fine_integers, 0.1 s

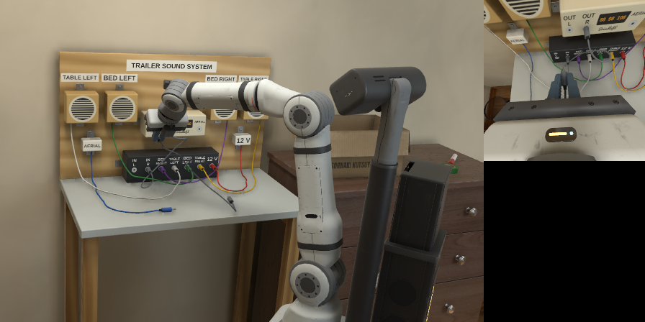R 624 -154 195, 53 -47 -71, -66 -75 0, 12. Base. Camera -257 1293 686, 37 -88 -31, -91 -41 9
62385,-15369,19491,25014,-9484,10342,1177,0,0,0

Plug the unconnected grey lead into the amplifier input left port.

65149,-15632,14269,25039,-9483,10358,0,5,-1,0
